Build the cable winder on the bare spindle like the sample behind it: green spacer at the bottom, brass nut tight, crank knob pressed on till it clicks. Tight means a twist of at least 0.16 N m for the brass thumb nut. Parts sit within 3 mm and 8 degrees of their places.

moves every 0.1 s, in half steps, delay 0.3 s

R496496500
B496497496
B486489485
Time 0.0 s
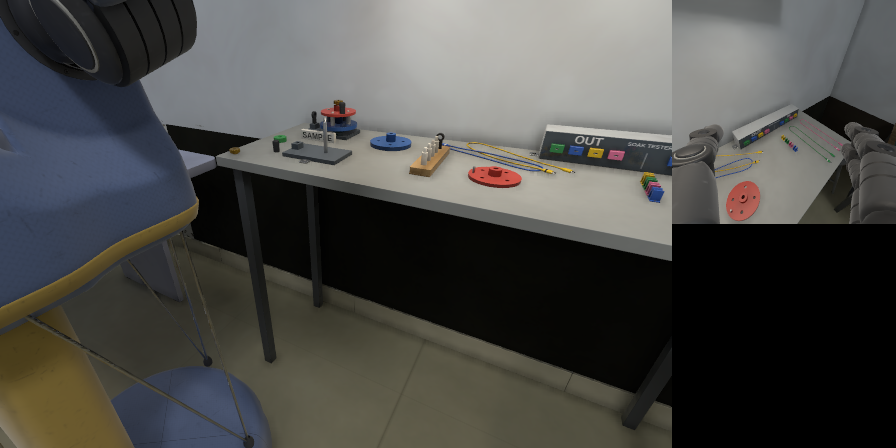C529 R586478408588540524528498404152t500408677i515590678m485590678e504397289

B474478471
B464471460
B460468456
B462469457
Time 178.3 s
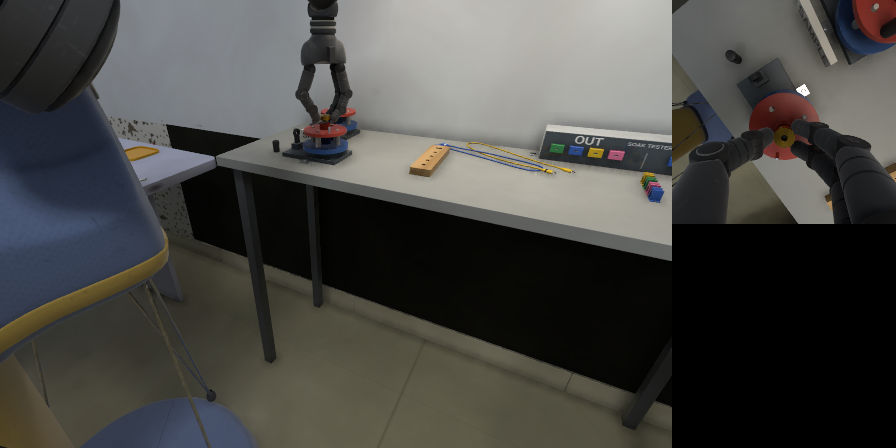C529 R491545481499600500590500544021t500475677i515518679m485519678e509393391

Rt500502500i500498500m500499500
Rt500509497i500493498m500495498
Rt500514495i500489497m500491496
Ri500489496m500490496
Rt500511496i500491497
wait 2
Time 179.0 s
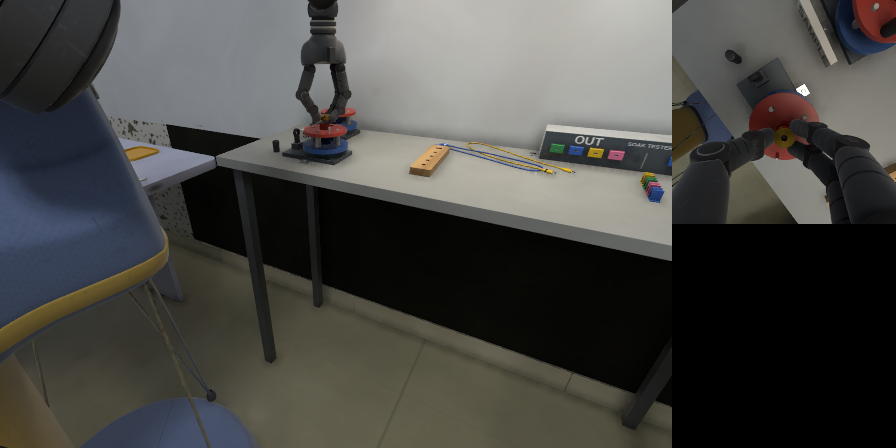C529 R490545481499600500590500544016t500478676i515516678m485515678e509393391

R497496501498542499500e530522502
R497496501498584499500
R498498499498604499500t500512496i500491497
R498498499499606497500t500514495i500490496m500489496
R497498501499604497500t500516494i500489496m500489496e533532499
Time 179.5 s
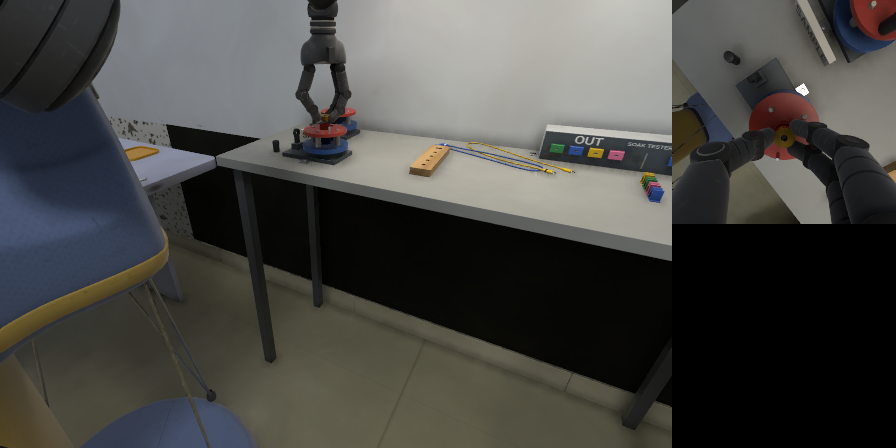C529 R490545481500600500596500526015t500478676i515516678m485515678e514396390

R497498501500604500500i500488495m500488495
R498498499500606500500e534532497
R498498499498606499500
R497498501498604499500
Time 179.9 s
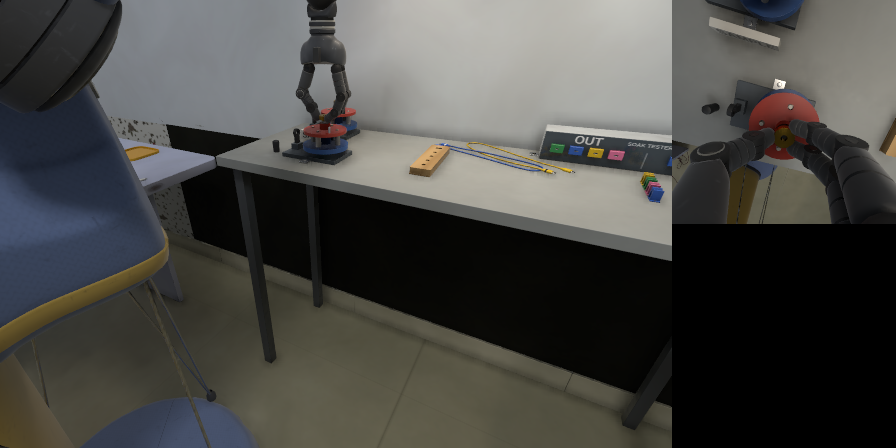C529 R490545481500600500588500453015t500478676i515515677m485515678e522402389

R498498499498604499500e530532502
R498498499498604499500
R498498499498606499500e525530502
R498498499500606500500
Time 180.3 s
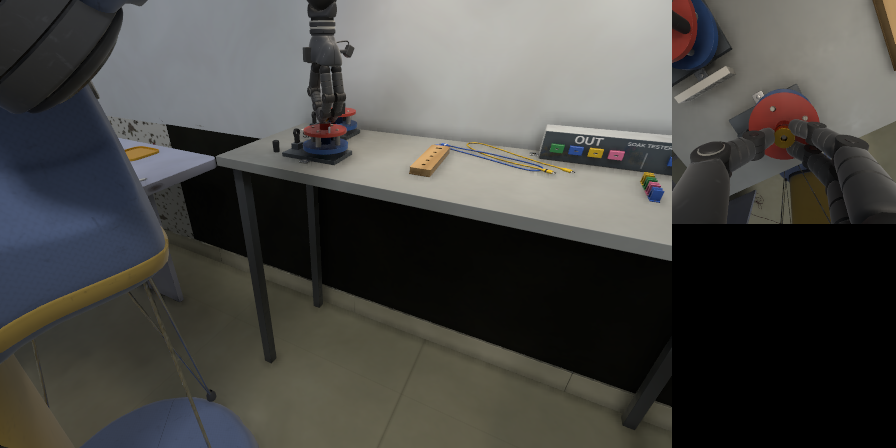C529 R490545481500600500532500405014t500478676i515515677m485514677e528408389

R498498499499602497500
R498498499498600499500e520530504
R498498499498600499500
R498498499500600500500e519528501
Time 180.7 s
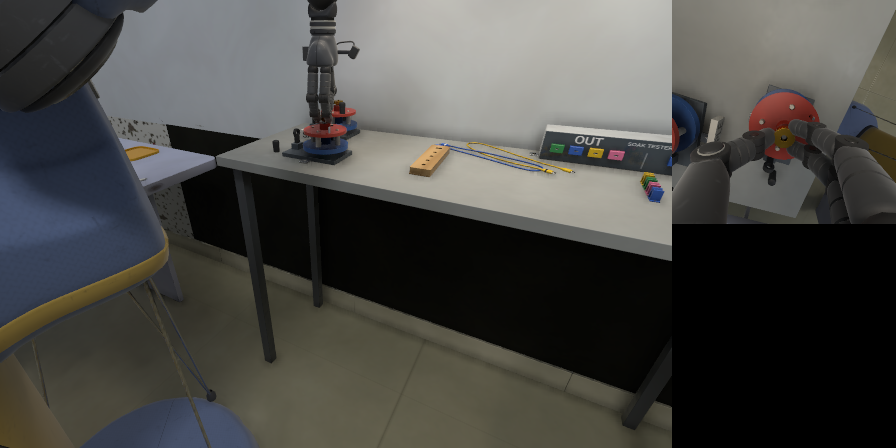C529 R490545481500600500458500409014t500478676i515515677m485514677e533415389

R498498499498600499500
R496498498498600499500
R498498499498600499500e518530503
R498498499500600500500
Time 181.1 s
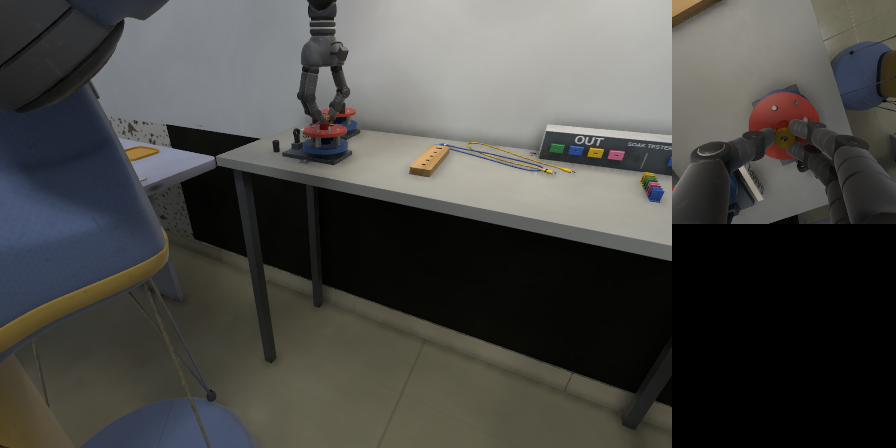C529 R491545481500600500412500452014t500478676i515515677m485515678e536419389

R496498498500600500500e516528503
R496498500498600499500
R496498500498600499500e513526505
R497498501500600500500
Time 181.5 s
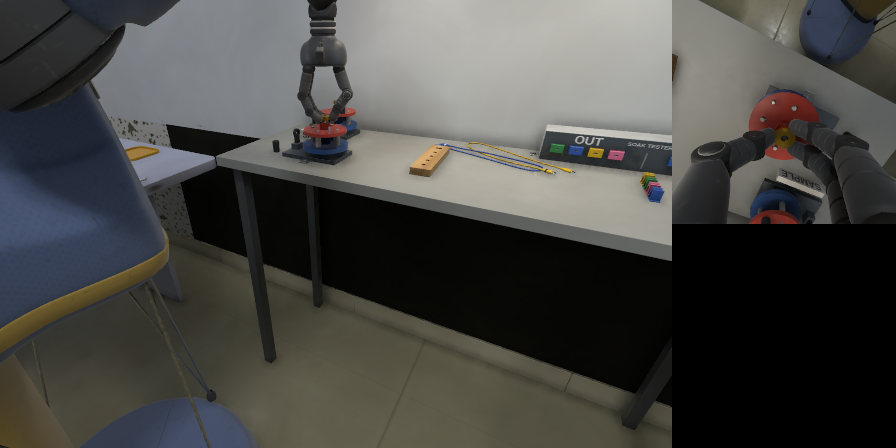C529 R491545481500600500405500531014t500479676i515515677m485515678e541426389

R497498501500600500500e514528502
R497498501498600499500
R497498501498600499500e511524505
R497498501500598500500
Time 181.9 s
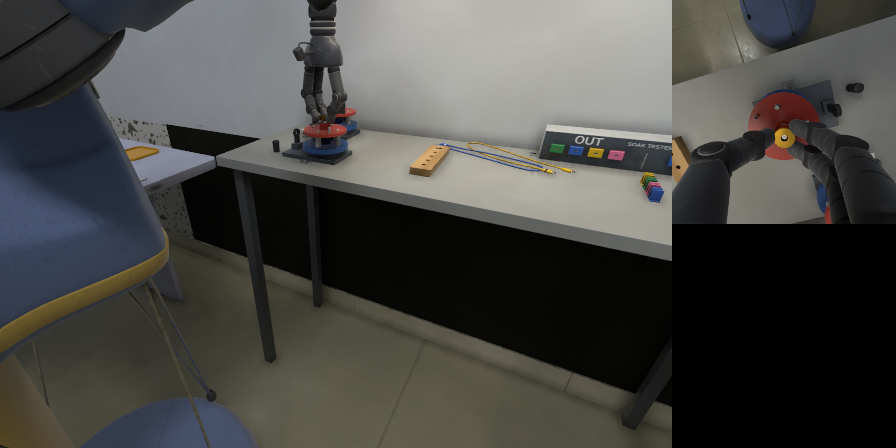C529 R491545481500600500441500581014t500479676i515515677m485515677e543430389

R497498501500572500500
R497498501500534500500
hold
hold
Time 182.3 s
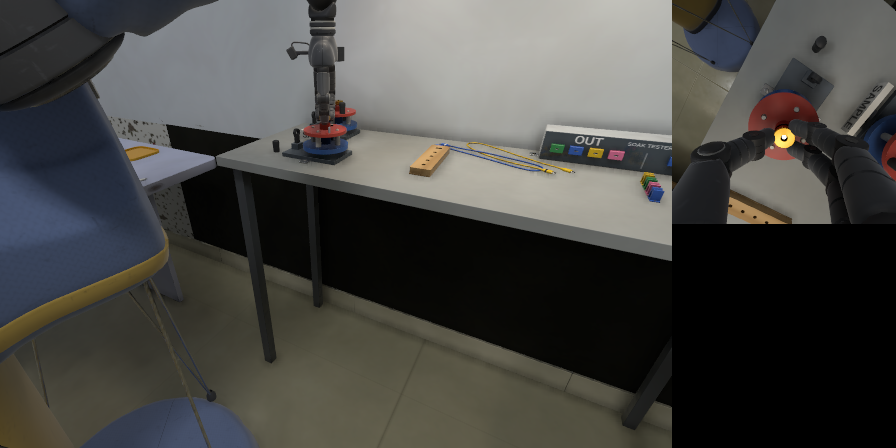C529 R490545481500600500517500599014t500478676i515515677m485515677e546436390

Rt500514494i500490496m500489496e494488500
Rt500507498i500495499m500495499e488476497
R497498501500496500500t500499500i500501500m500501500e488476497
R497498501500490500500t500499500i500502500m500502500e490480498
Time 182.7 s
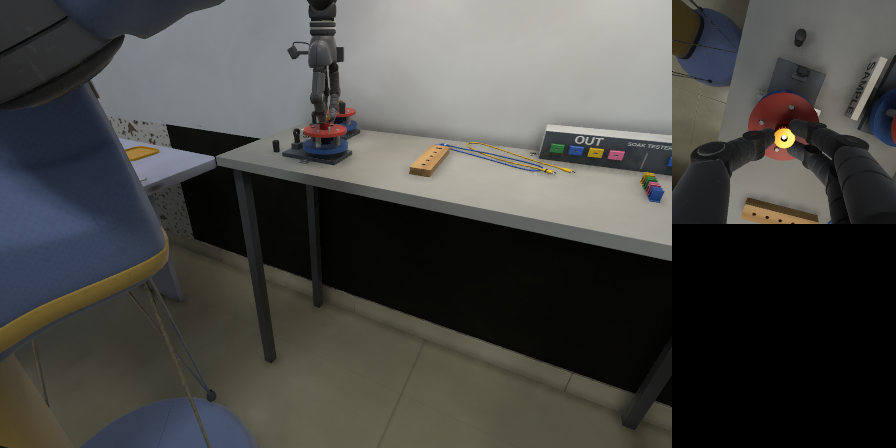C529 R490545481500600500524500597014t500478676i515515677m485514677e546436390

R497498501500458500500t500497500i500503500m500503500e490480498
R498498499500422500500t500497500i500504500m500504500
R496498498502402501500t500495500i500507500m500509500e488478497
R496498498502400501500i500507500
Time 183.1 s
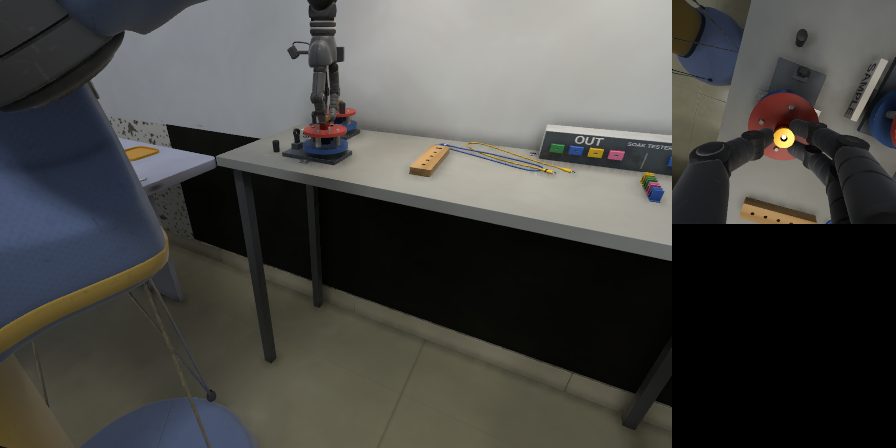C529 R490545481500600500522500598018t500476676i515516677m485516678e543431390

R496496498503402499500t500499500
R498498499501404498500t500502500i500503501e484478502
R497498501500406500500t500502500e491488501
R497496501500406500500
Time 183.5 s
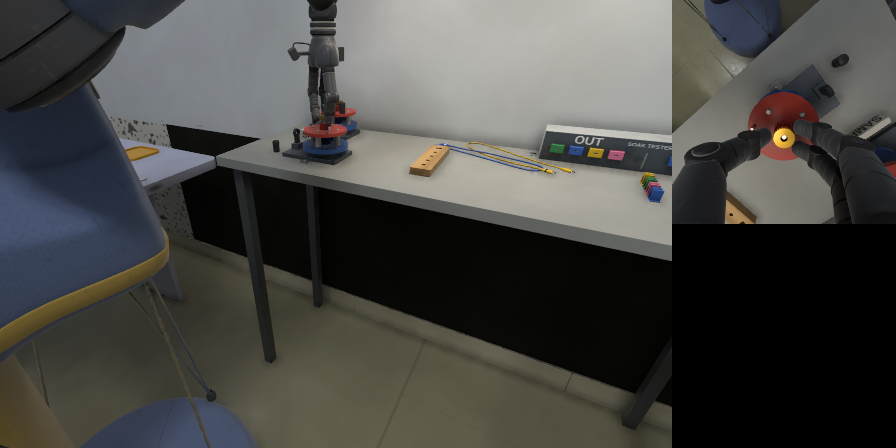C529 R490545481500600500452500588030t500471677i515524677m485524678e540425389

R498498499500402500500
R498496499500400500500
R496498500502400501500e487480501
R496498500502402501500
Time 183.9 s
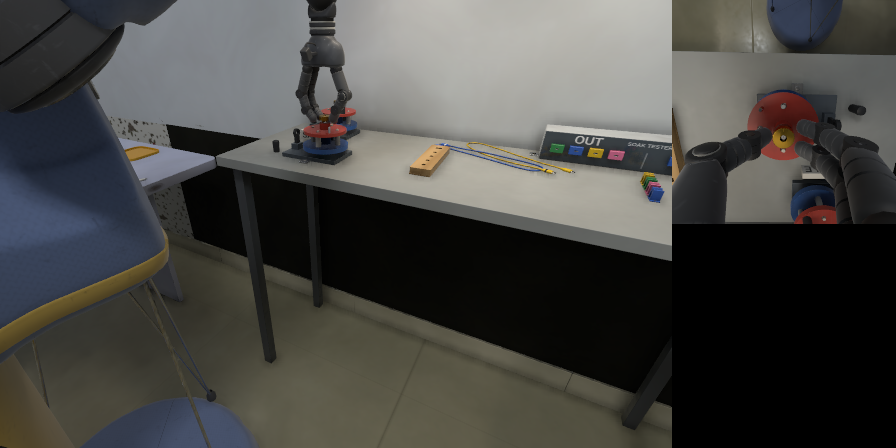C529 R491545481500600500407500537030t500473676i515526678m485525678e538421389

R496498500500400500500e482476501
R498498499500400500500
R498496499502398501500e478474500
R498496499502396501500
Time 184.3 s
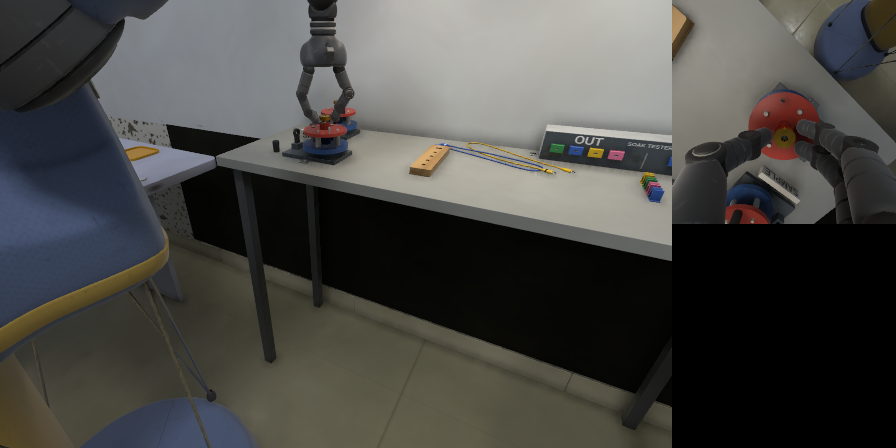C529 R490545481500600500403500475030t500473676i515526678m485525678e535417389

R496496498503396499500
R496498498501396498500e475474503
R497498501500396500500
R497496501500396500500e472472504
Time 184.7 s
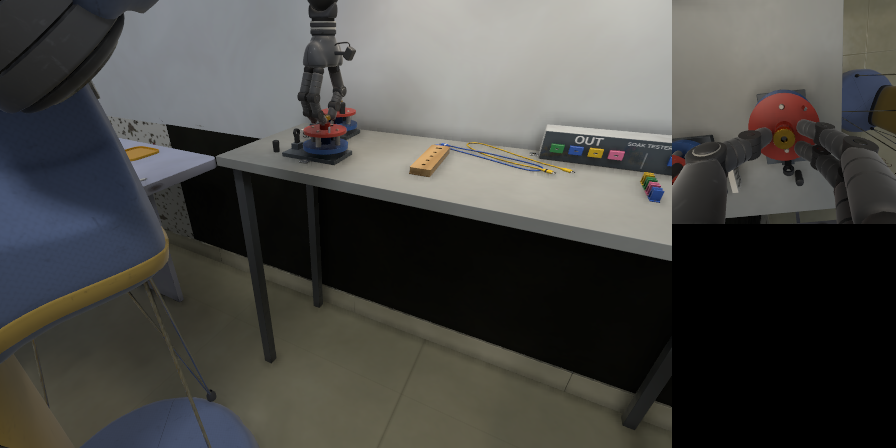C529 R491545481500600500453500412030t500473676i515526678m485525678e530410389

R498498499502396501500
R496496498502396501500e471472501
R498498499502396501500
R497496501502394501500e467474506
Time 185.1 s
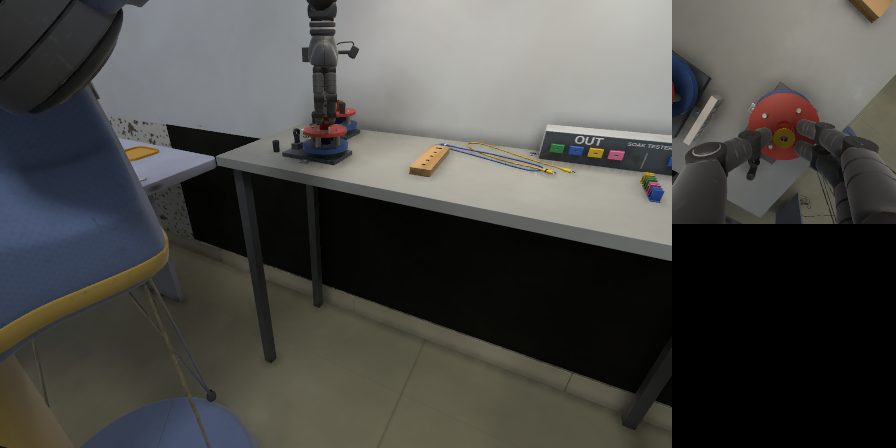C529 R491545481500600499517499402030t500473676i515526678m485525678e525406390

R497498501500394500500
R497496501500396500500
R496498498502396501500e467476506
R498496499502396501500
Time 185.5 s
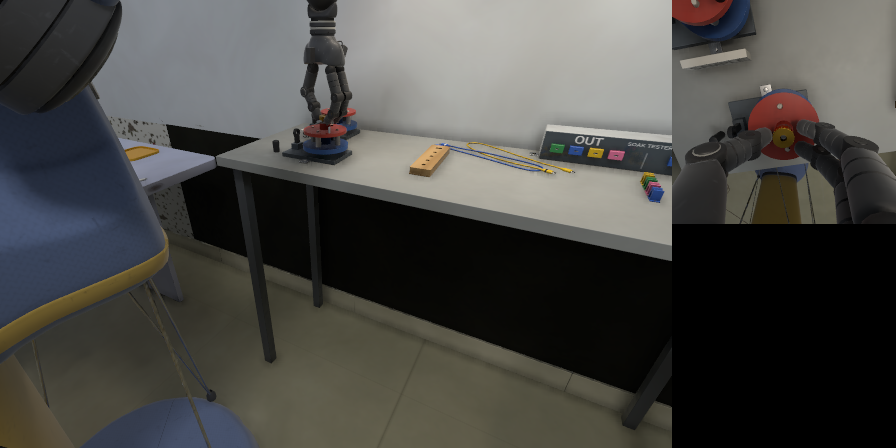C529 R491545481500600500586500448030t500473676i515526678m485525678e516398390

R498496499502396501500
R498498499500422500500
R498498499500464500500
R497498501500492500500
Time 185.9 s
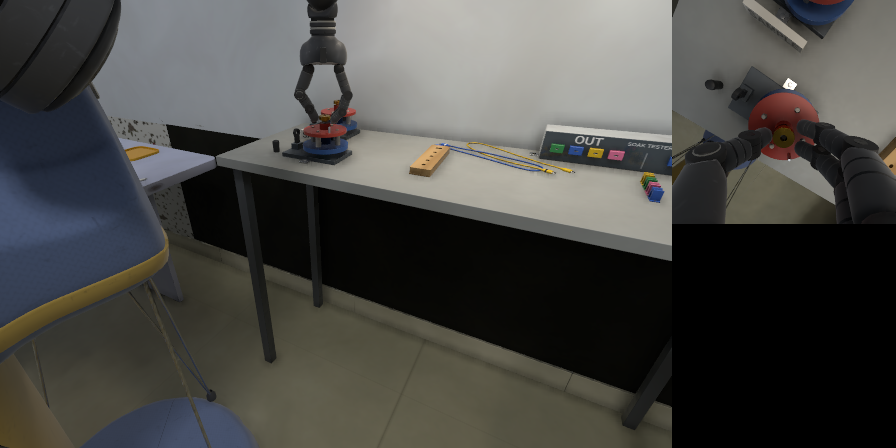C529 R491545481500600500598500521030t500473676i515526678m485525678e508392391

hold
R496498498i500499500
Rt500505500i500495500m500496500
hold
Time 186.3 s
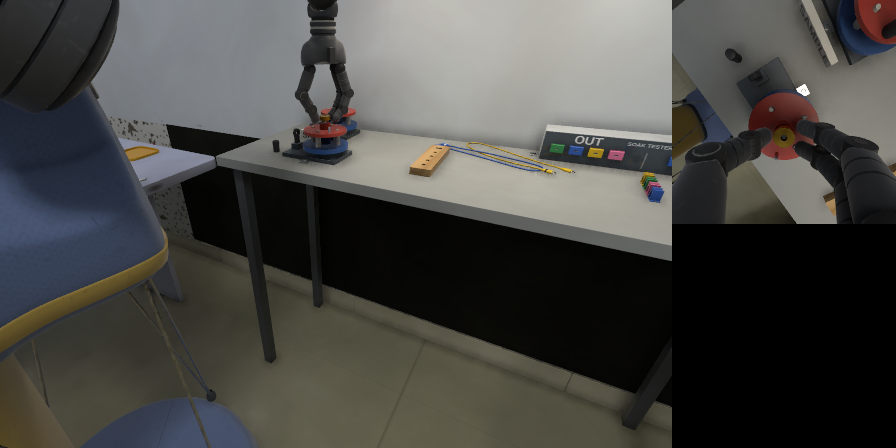C529 R491545481500600500589500545030t500473676i515526678m485525678e507391392

Rt500505500i500495500m500496500
Rt500499500i500494500m500496500
Rt500499500i500495500m500496500
Ri500494500m500496501
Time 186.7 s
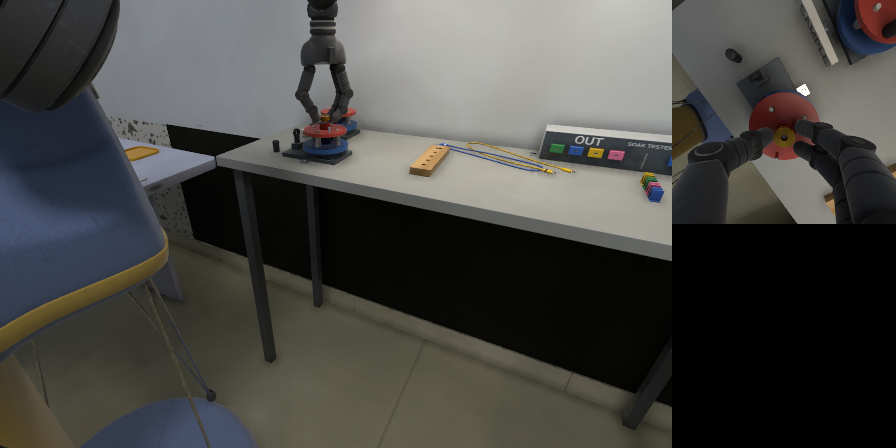C529 R490545481500600500589500545023t500476677i515522678m485522678e507391392

Ri500500499m500496501
Rm500495500
Rm500494500
Rt500501500i500499500m500498499
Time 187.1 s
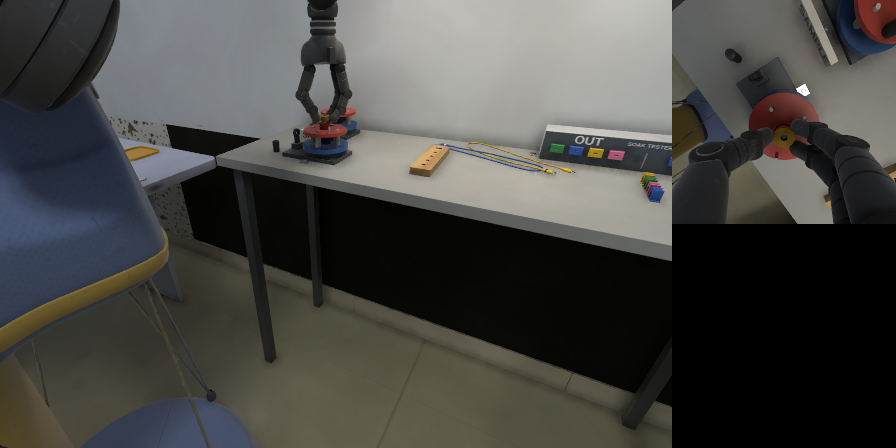C529 R491545481500600500589500545020t500475677i515518679m485518679e507391391

Rt500508497i500493498m500494497
Rt500514495i500489496m500489495
Rt500518493i500486495m500486494
Rt500516494
Rt500510496i500492497m500491496
hold
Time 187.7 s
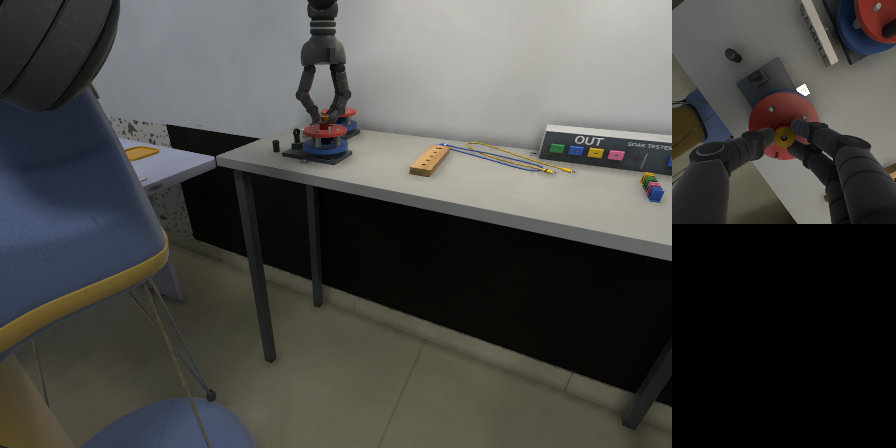C529 R491545481500600500589500545016t500477676i515517678m485515678e507391392

hold
R497496501500542500500e531522498
R496496500500584500500
R497498501500602500500t500511496i500491497m500490496
R497498501498604499500t500513495i500490496m500489496
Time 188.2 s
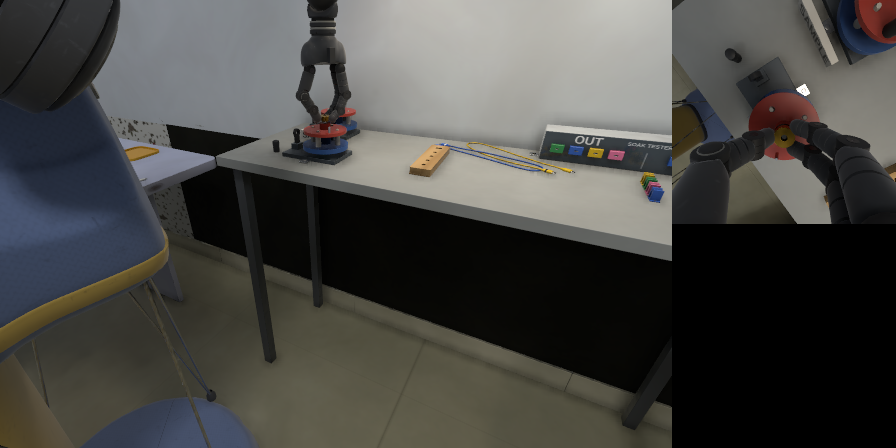C529 R491545481500600500590500543015t500478676i515517677m485515678e507391392

R496496500498604499500t500515494i500489496m500488495e535532500
R496498500498606499500t500516494i500488496m500487495
R497498501498606499500
R497498501498604499500e532530502
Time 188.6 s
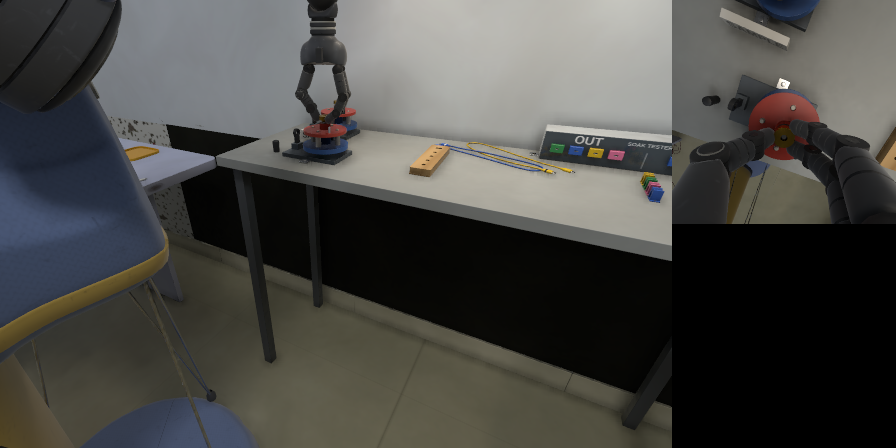C529 R490545481500600500593500463015t500478676i515516677m485514678e518399390

R497498501499604497500
R497498501499604497500
R497498501500604500500e531534498
R497498501500604500500
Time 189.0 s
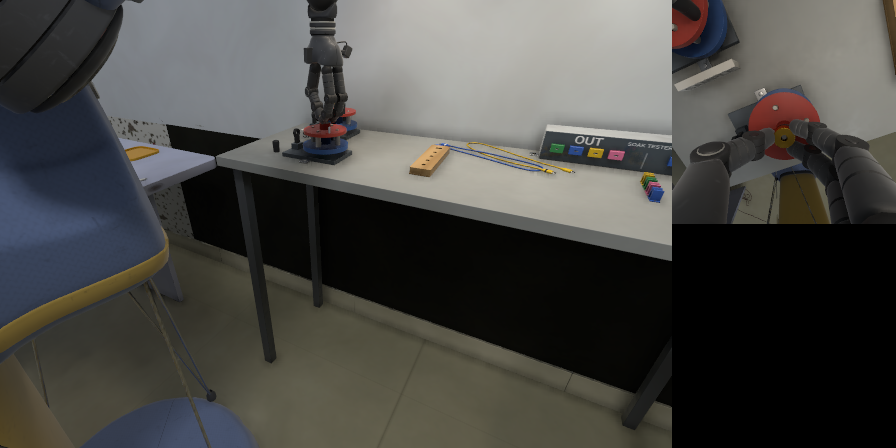C529 R490545481500600500550500414015t500478676i515516677m485514678e523404390

R497498501500604500500
R497498501498606499500e525532502
R497498501498606499500
R497498501498604499500e521530502
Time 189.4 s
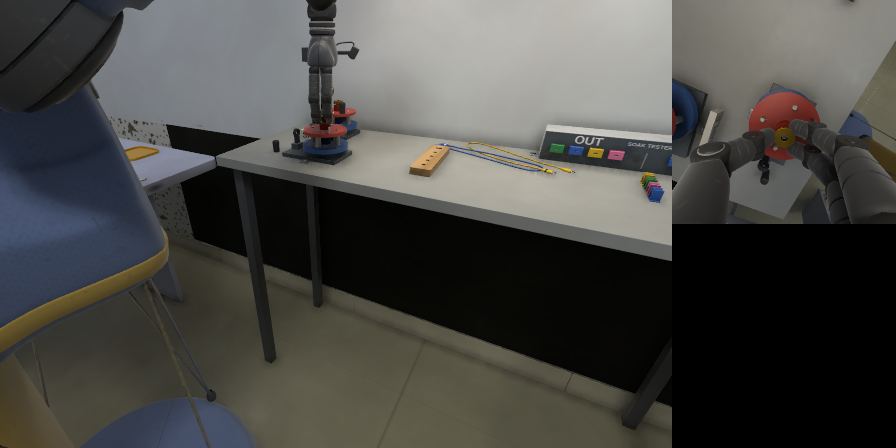C529 R490545481500600500477500403014t500478676i515516677m485514678e529410389

R497498501500600500500
R497498501500600500500e521530502
R497498501498600499500
R497498501498600499500
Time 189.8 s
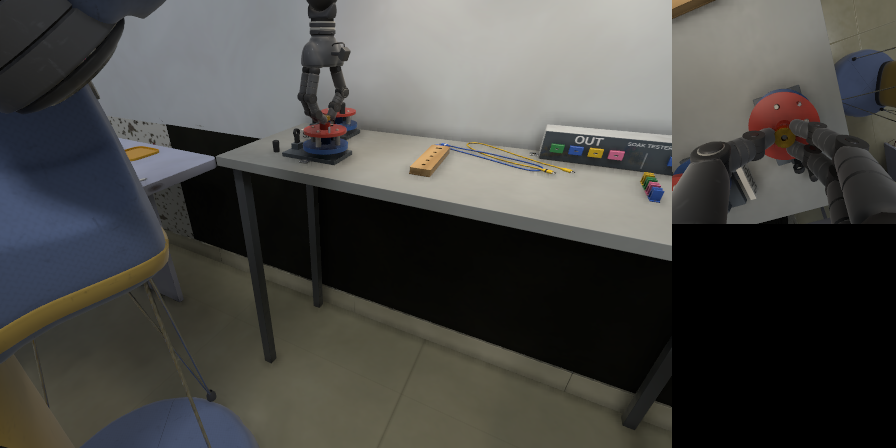C529 R490546481500600500417500445014t500478676i515516678m485514678e534416389

R497498501500600500500e519530501
R497498501500600500500
R497498501498600499500e516526503
R497498501498600499500
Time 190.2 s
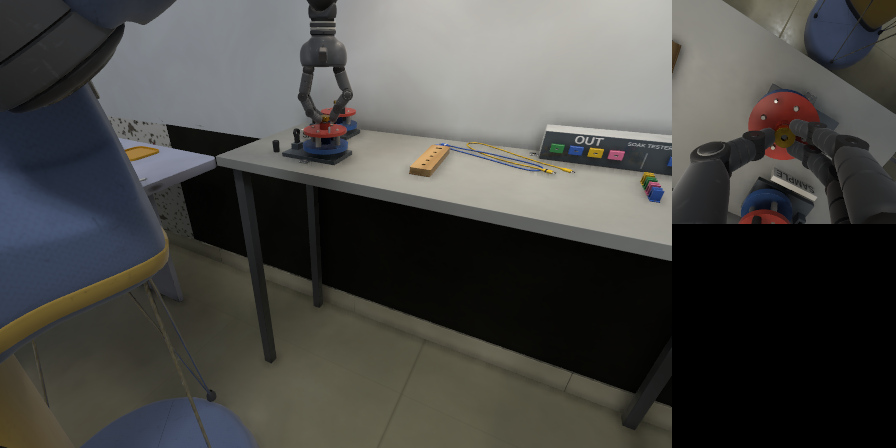C529 R491546481500600500403500522014t500478676i515516678m485514678e539423389

R497498501499600497500e514526502
R497498501501600498500i500487495m500488496
R497498501500600500500e514526502
R497498501500600500500
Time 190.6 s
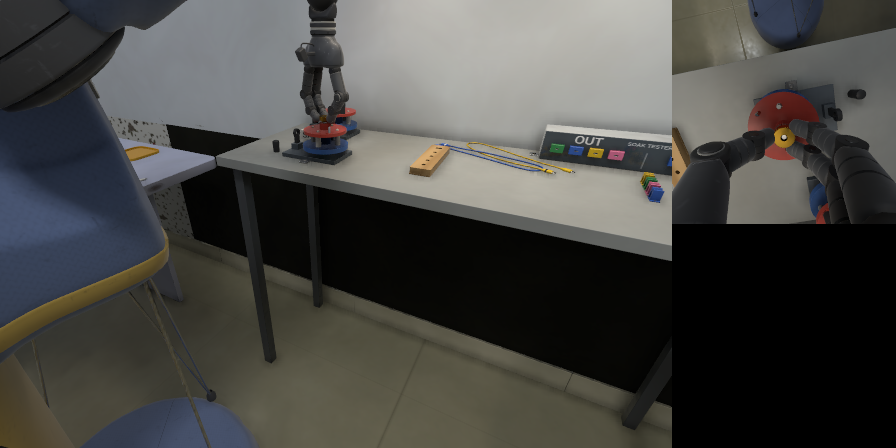C529 R491546481500600500435500576014t500478676i515516678m485514678e541427390

R497498501500598500500e512524503
R497498501500568500500
hold
R497498501500506500500
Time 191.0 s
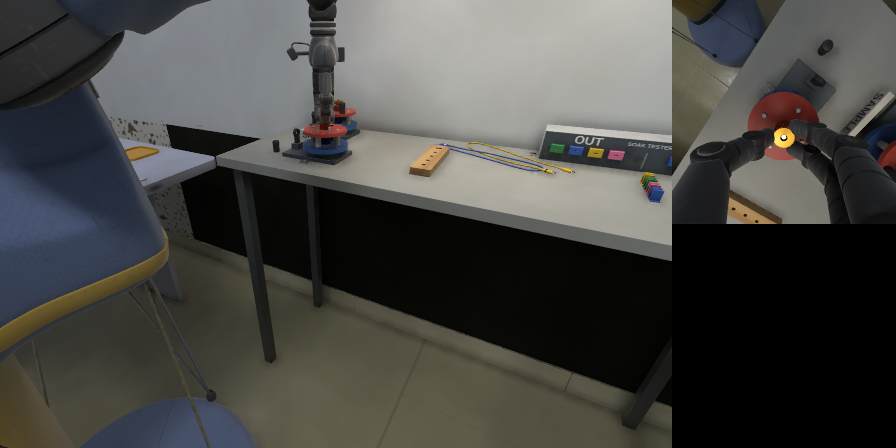C529 R491545481500600500509500600014t500478676i515515677m485514678e545433390

hold
hold
Rt500514495i500490496m500491496e493492501
R497498501500496500500t500506498i500496498m500496498e489482500
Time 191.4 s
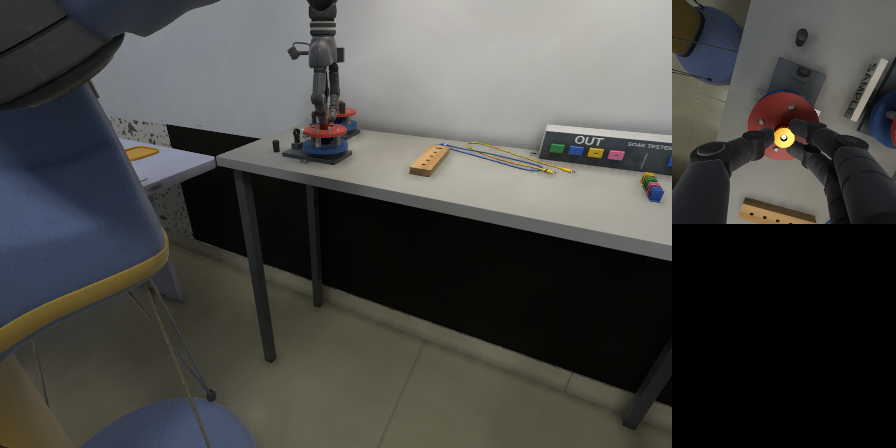C529 R491546481500600500523500597014t500478676i515515677m485514678e545434390

Rt500499500i500501500m500501500e486474498
R497498501500490500500t500498500i500502500m500502500e487476499
R497498501500458500500t500497500i500503500m500503500e487478499
R497498501500420500500t500497500i500504500m500504500
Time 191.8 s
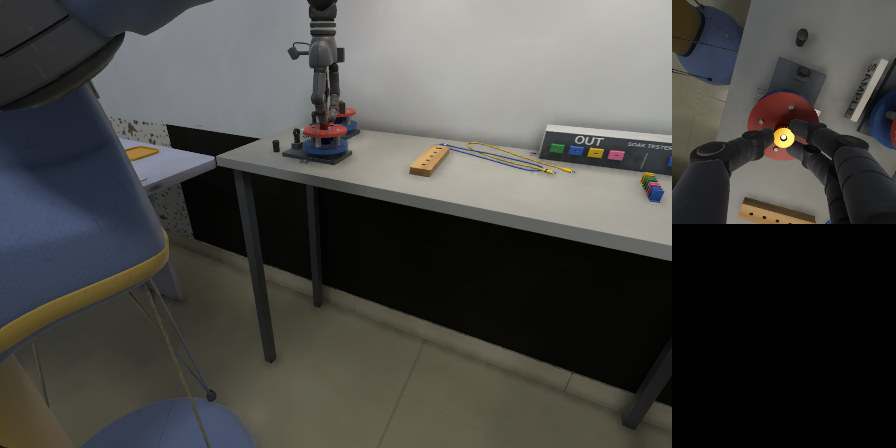C529 R491546481500600500522500598015t500477676i515516677m485514678e544433390

R496498500500400500500t500495500i500507500m500510500e487478499
R496496500502398501500
R496498498502402501500t500498500i500505500e486476498
R498498499501406498500t500502500e494490500
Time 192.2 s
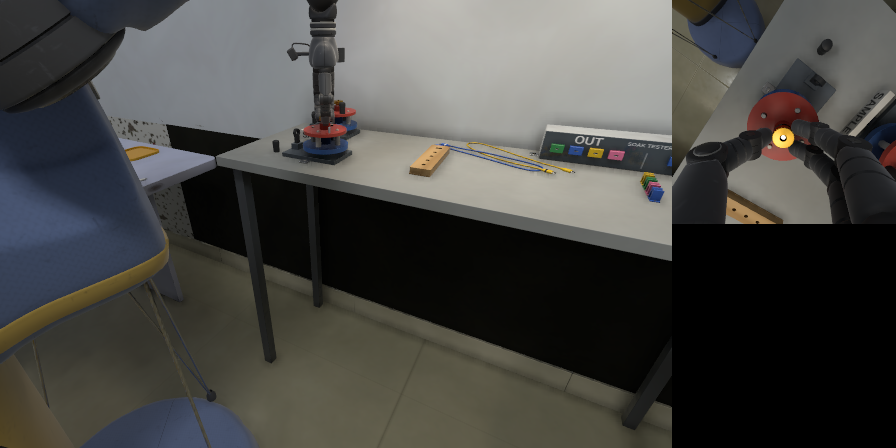C529 R491546481500600499483500599023t500473676i515520678m485518678e541427390

R497496501501406498500
R497498501500404500500
R498498499500400500500e487480499
R496498500502396501500
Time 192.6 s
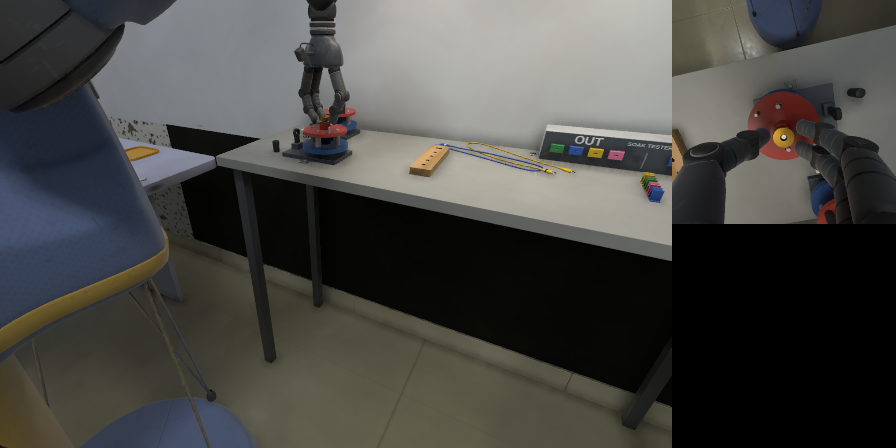C529 R490546481500600500418500558031t500472676i515525678m485526678e538422390

R496496500502396501500e481474499
R496498498500398500500
R496498498500398500500e480474502
R496498498500396500500
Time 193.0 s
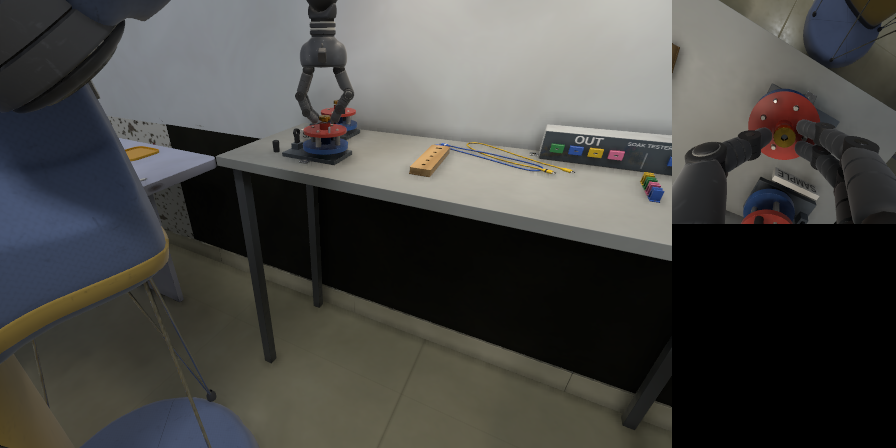C529 R490546482500600500401500487030t500473676i515525678m485526678e535417389

R498498499502396501500e478474500
R498496499502398501500
R496496498502398501500
R498496499503398499500e475474503
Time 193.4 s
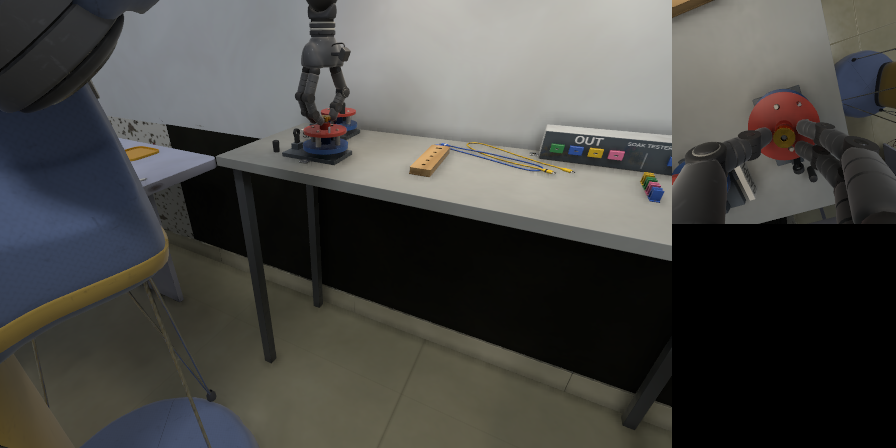C529 R490546481500600499429500430030t500473676i515525678m485526678e531413390

R497498501503398499500
R497496501500398500500e470472505
R496498498500398500500
R498498499500396500500e470474505
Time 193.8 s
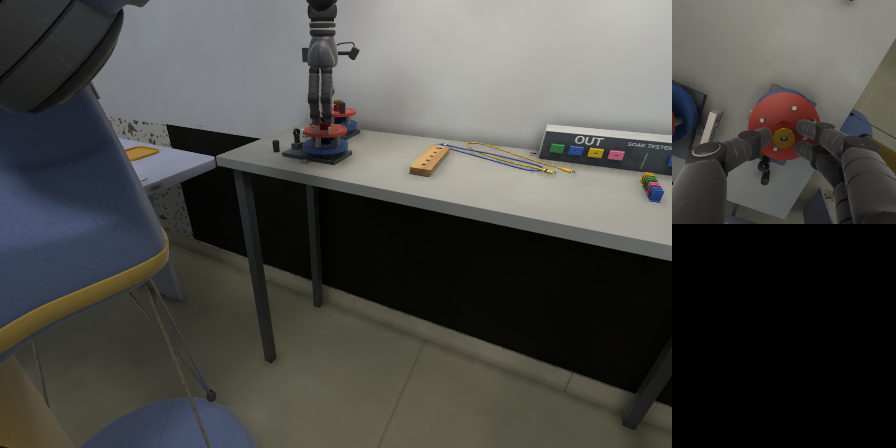C529 R491546481500600500495500400030t500473676i515525678m485526678e526407389

R498498499502396501500
R497496501502398501500e470476505
R498496499502398501500
R496496498500398500500
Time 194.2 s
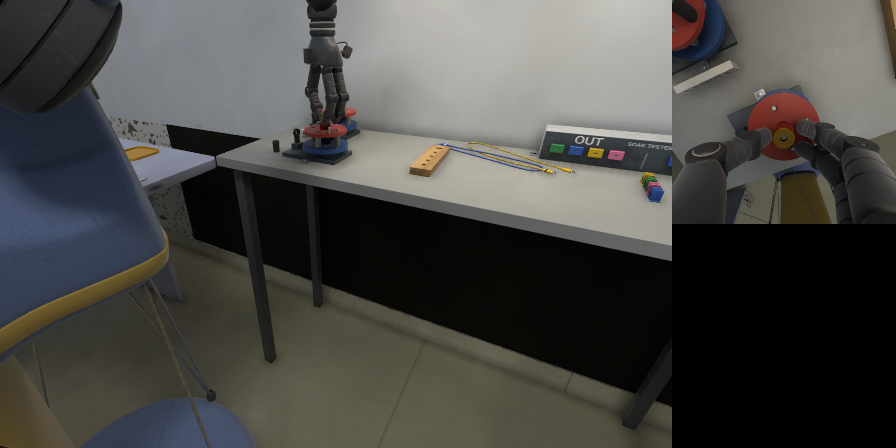C529 R490546481500600500564500423030t500473676i515525678m485526678e519401390

R496498500500398500500e464476509
R497498501502416501500
R497498501502454501500
hold
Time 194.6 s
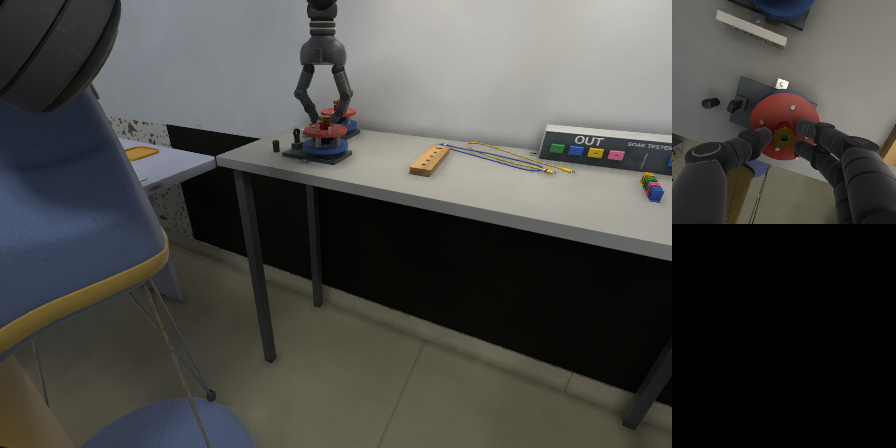C529 R490546481500600499600500496030t500473676i515525678m485526678e510394391

hold
R498498499
Rt500505500i500496500m500495500
hold
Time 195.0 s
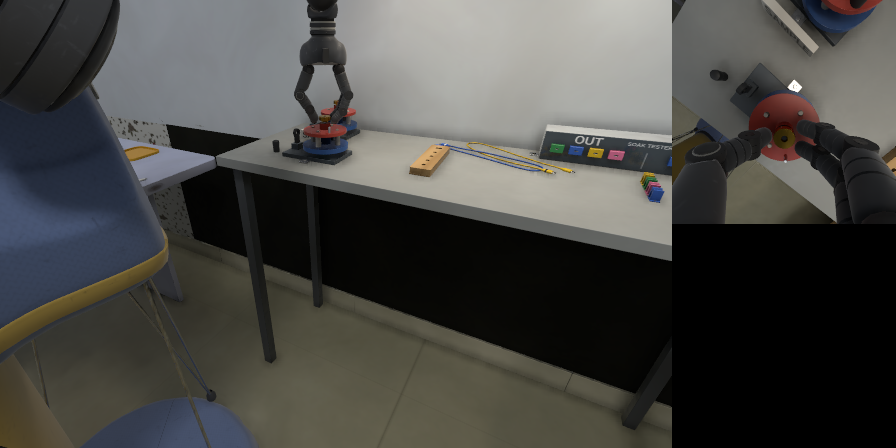C529 R490546481500600500599500516030t500473676i515525678m485526678e508392391

Rm500495500
Rt500499500i500496500m500495500
Ri500496500m500495500
Ri500496500m500495500
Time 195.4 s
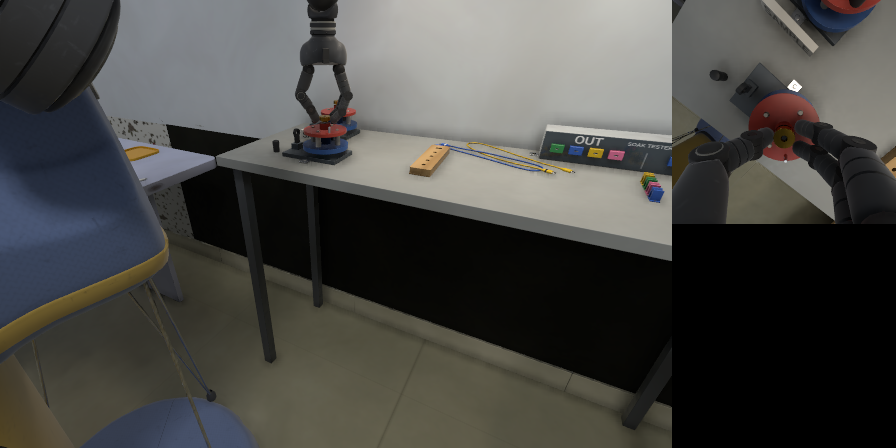C529 R490546481500600500599500516024t500476677i515522678m485522678e509392391

Ri500496500m500495500
Ri500496501m500500499
Ri500496501m500501500
Rt500501500i500501500m500498500
Rt500511496i500493496m500490497
Rt500522492i500484493m500481493
Rt500524490i500482492m500480491
Rt500519492i500485494m500484493
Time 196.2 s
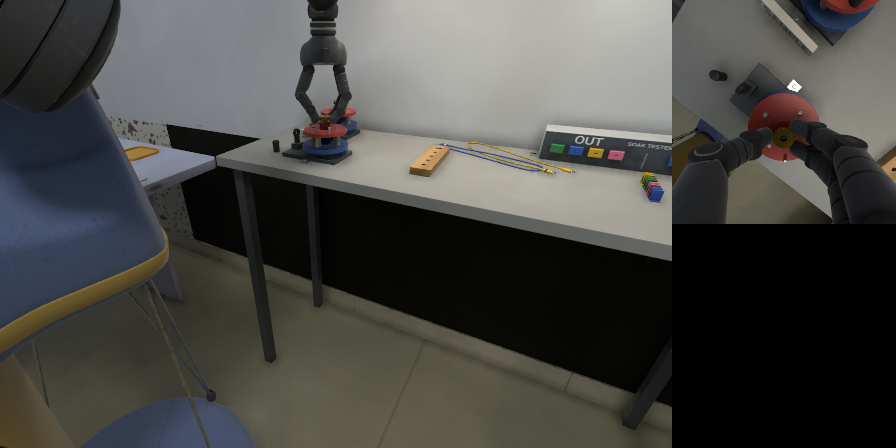C529 R491546481500600500599500516021t500474677i515517679m485518678e509392391

Rt500520492i500485494m500484493
hold
hold
R497496501498540499500e561546495
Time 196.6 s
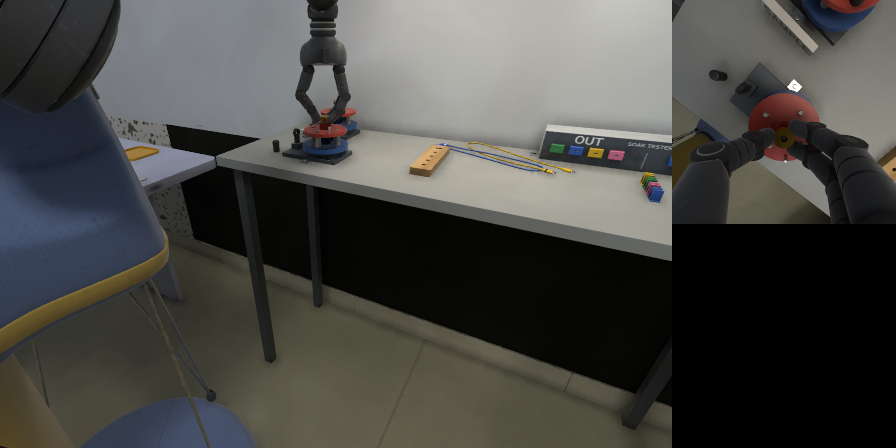C529 R490546481500600500599500516014t500478676i515515677m485515678e509392391

R497496501498582499500e595574490
R500498500500600500500t500520491i500483493m500482492
R497498501499602497500t500523489i500482492m500480491
R496496500499604497500t500527487i500481491m500479490
R497496501498604499500t500528487i500479491m500478490
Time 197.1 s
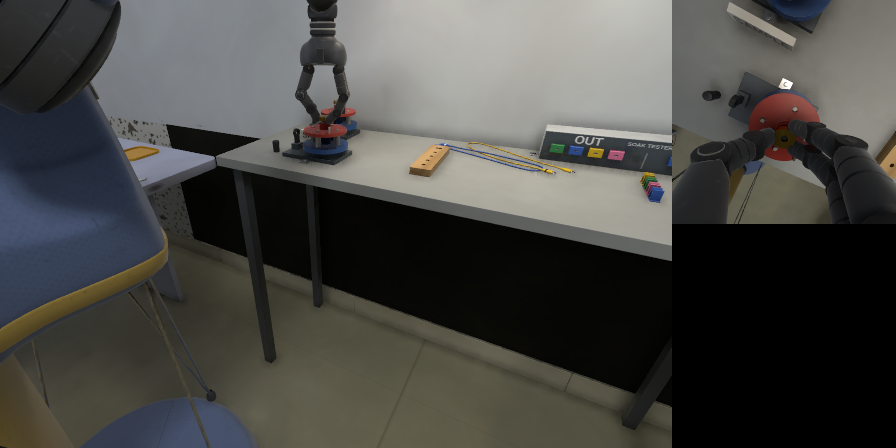C529 R491546481499600500596501471014t500478676i515514677m485514677e521402389

R498498499500602500500t500527487m500477490e530532500
R498498499500602500500
R497498501500602500500
R497498501498602499500e525532502
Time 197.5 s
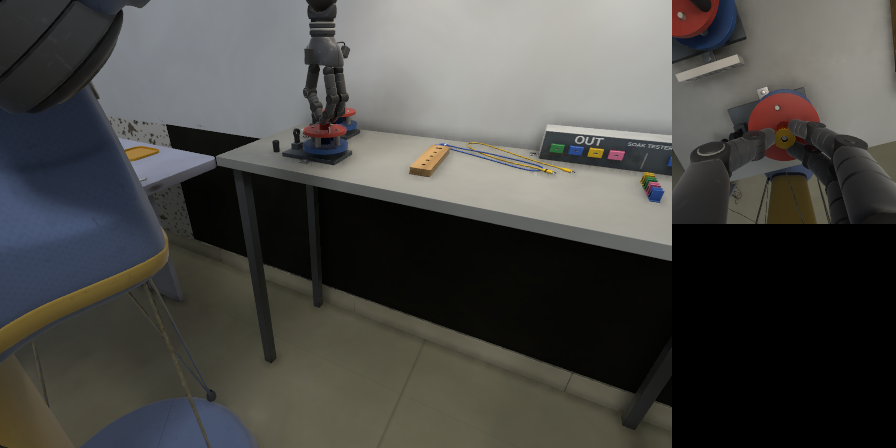C529 R490546481500600500551500414013t500479676i515514677m485514677e528409389

R497498501498600499500
R497498501498600499500e521528502
R497498501500602500500
R497498501500602500500e522530500
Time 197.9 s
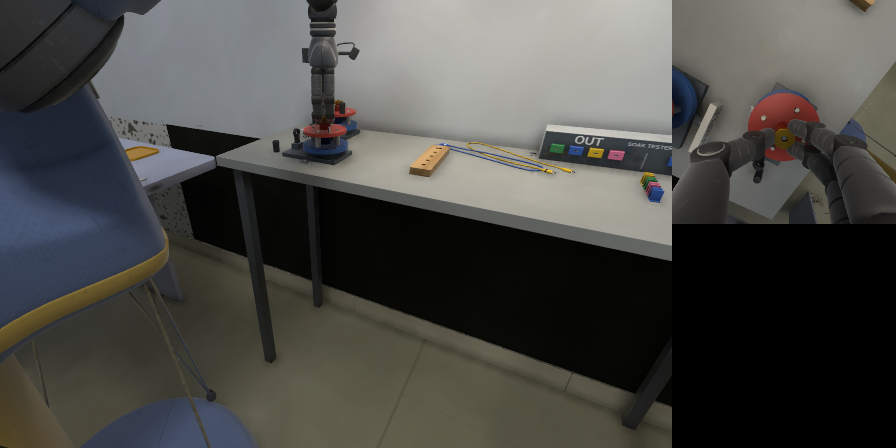C529 R490546481500600500488500401013t500479675i515514677m485514678e532414389

R497498501500602500500
R496498500498602499500
R497498501498602499500e516528504
R497498501498602499500
